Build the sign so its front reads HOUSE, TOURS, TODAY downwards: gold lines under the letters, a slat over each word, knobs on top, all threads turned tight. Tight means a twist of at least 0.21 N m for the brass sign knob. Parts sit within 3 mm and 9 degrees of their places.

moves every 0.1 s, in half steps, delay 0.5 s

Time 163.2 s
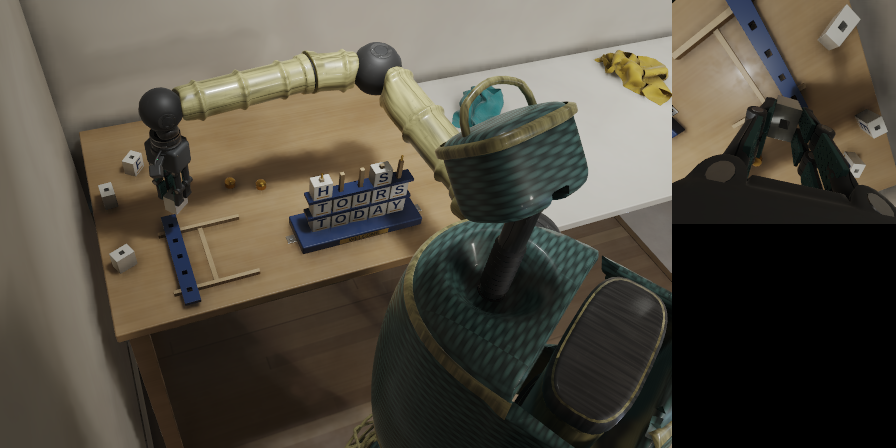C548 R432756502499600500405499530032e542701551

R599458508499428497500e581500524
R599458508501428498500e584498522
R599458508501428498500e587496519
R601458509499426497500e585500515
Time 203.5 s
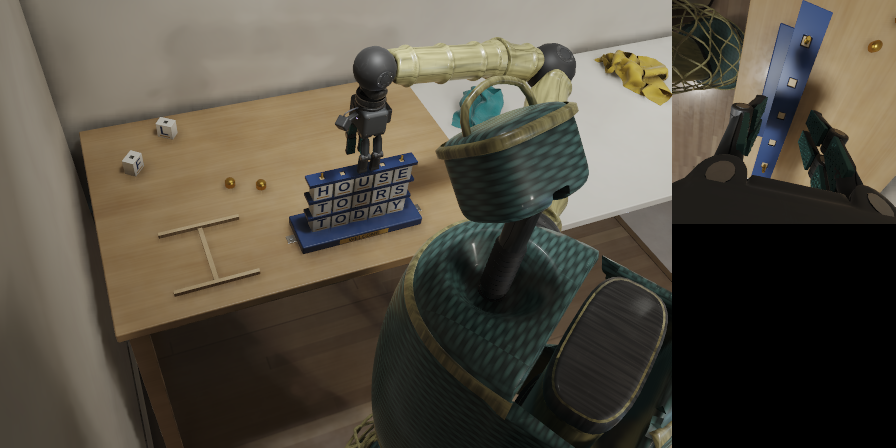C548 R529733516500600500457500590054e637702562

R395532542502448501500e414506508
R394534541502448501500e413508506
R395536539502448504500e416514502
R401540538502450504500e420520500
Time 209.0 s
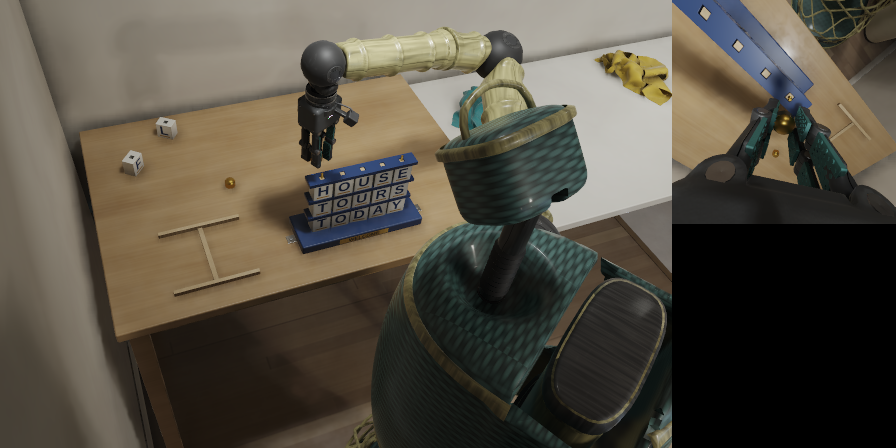C548 R508729507499600500441500420024e610699566

hold
R498500499
hold
hold
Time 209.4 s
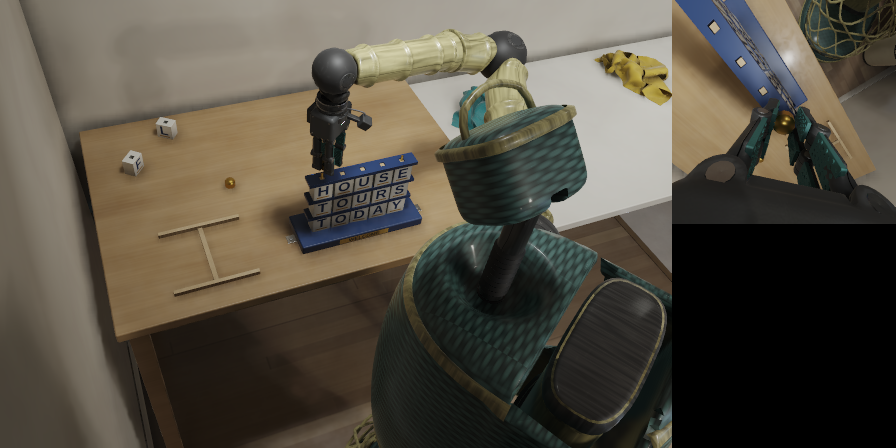C548 R512733503500600500450500413024e612701566

hold
hold
hold
R496502502
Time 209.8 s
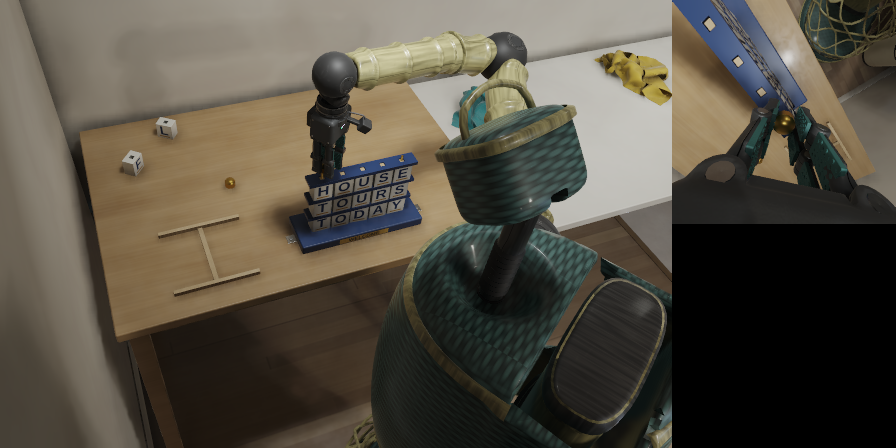C548 R512734503500600500450500413024e612701566

R495504504
R494506505
R494506505
R495506504
R496508502
R497510501
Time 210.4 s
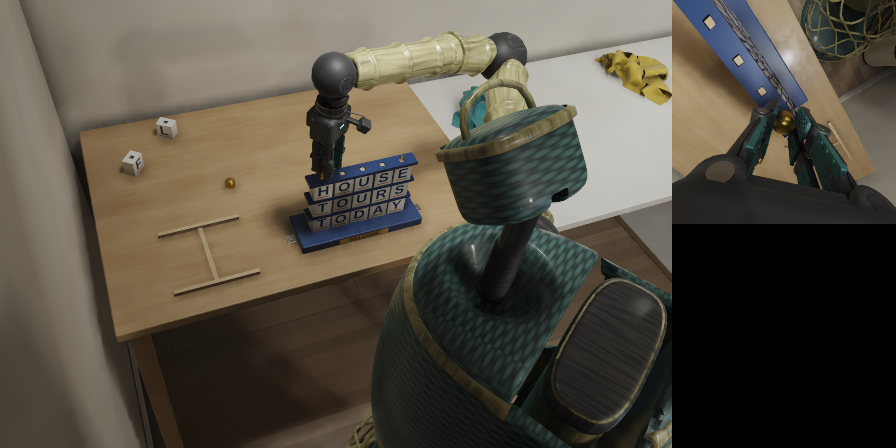C548 R511734504500600500450500413024e611701566

R498510499
R498508499e499508502
R498514499e501512503
R498500499e500498500
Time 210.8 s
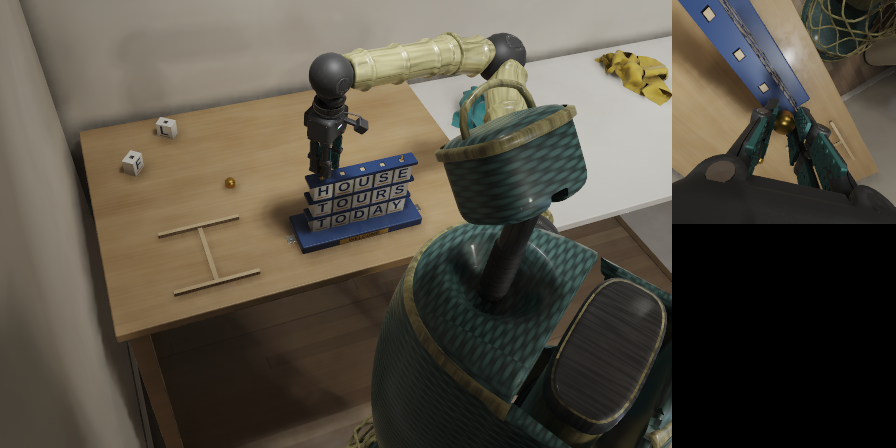C548 R510736505500600500450500413024e611702566

hold
hold
hold
hold
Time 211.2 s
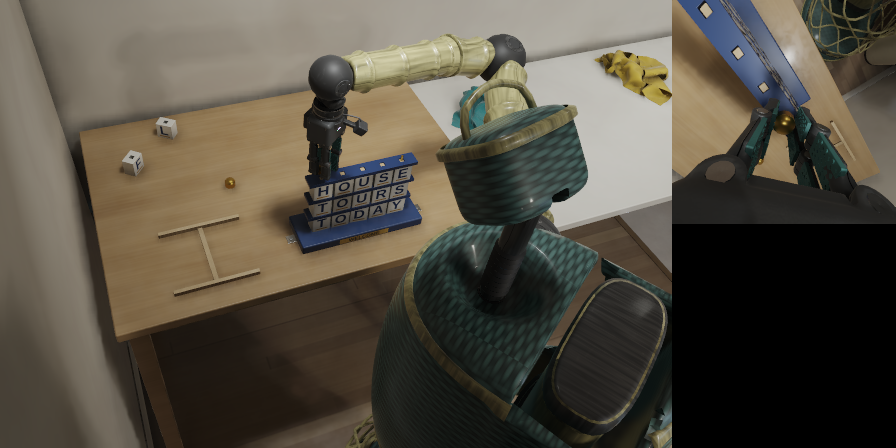C548 R510737505500600500450500414024e611703566

hold
hold
R498502499
hold
R498504499
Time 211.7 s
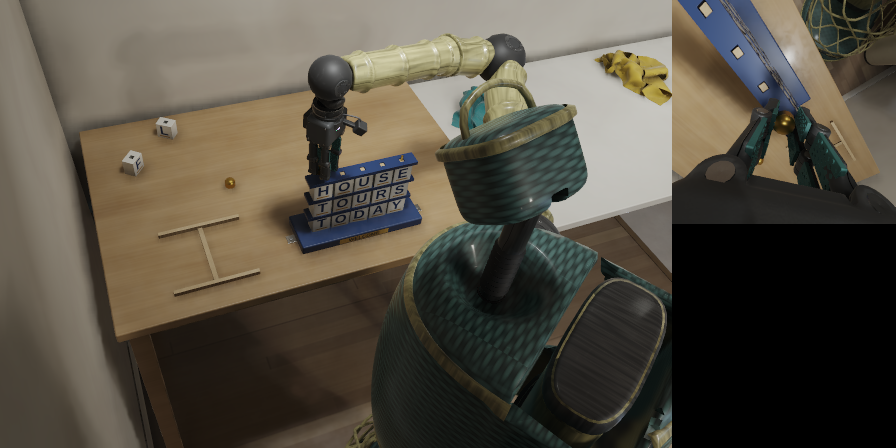C548 R510737505500600500450500413024e611702566

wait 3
R498506499
R497506501
R499504502
R500504500
R501504498
hold
R501506496
hold
R498504496
hold
R497504498
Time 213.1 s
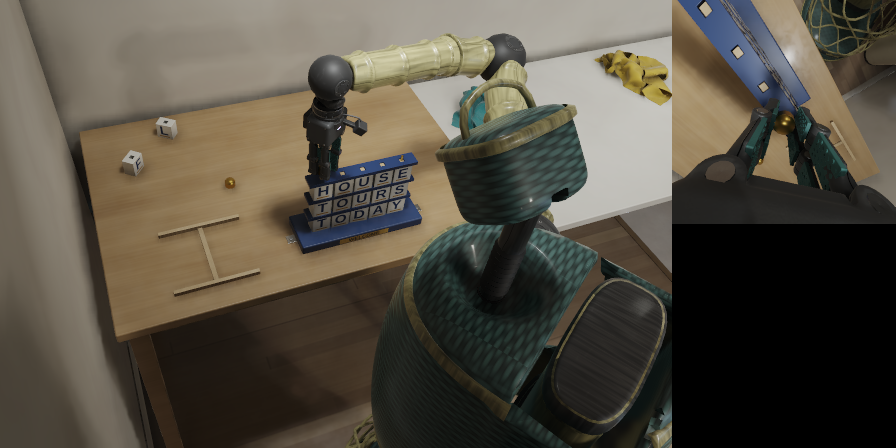C548 R510737505500600500450500413024e611702566

R496506499
R496504502
R500502500
R501500498
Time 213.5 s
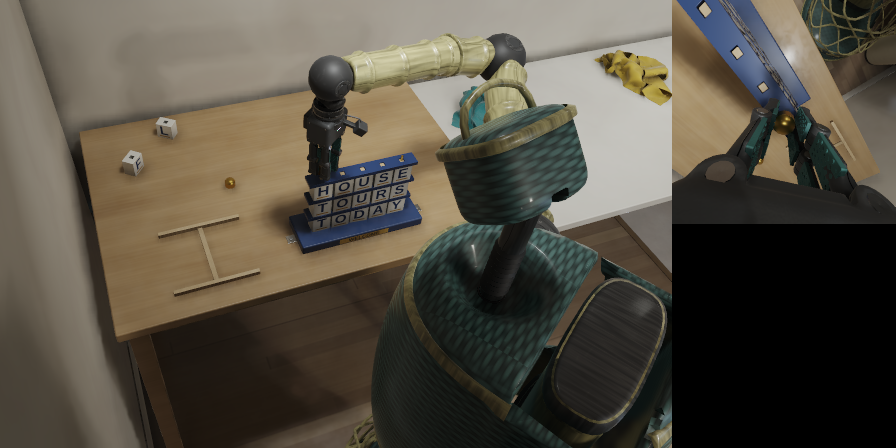C548 R510737505500600500450500413024e611702566

R499502497
R499504497
R500504500
R500504500
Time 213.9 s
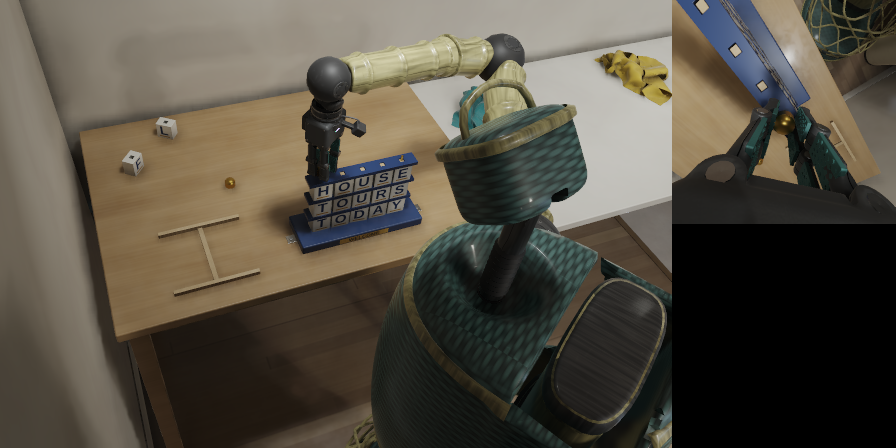C548 R510738505500600500450500413024e611702566

R499506497
R499506497
R501504498
R501506498
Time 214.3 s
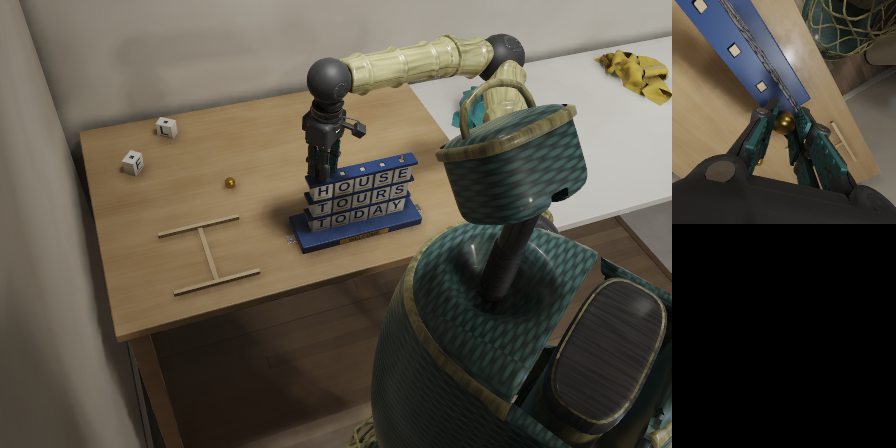C548 R510738505500600500450500413024e611703566

R500508500
hold
hold
R500506500
